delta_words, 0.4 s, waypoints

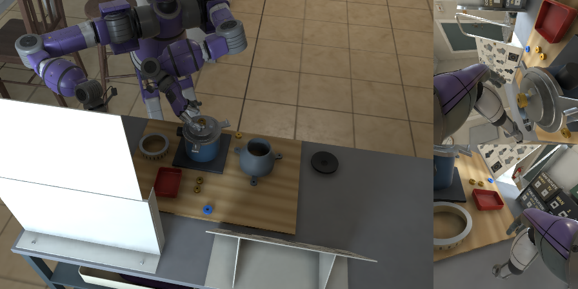R -349 1052 879, 0 100 0, 54 0 -84, 47, tips 15 5 123, 15 89 124, 6 43 74, -10 40 66. L -54 944 938, 81 58 6, -7 0 100, 96, tips 15 12 123, 23 -106 124, 6 -105 126, -10 -40 66. Base. Camera 1148, 0 76 65, 100 -1 0

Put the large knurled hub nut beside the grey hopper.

R up 1 close 17t501512485i501487484m500500500r500500500 L right 1 up 6 tipnear 1 ccw 1 tipleft 6 close 20t500485501i500516501m500514500r500500500 B500500500
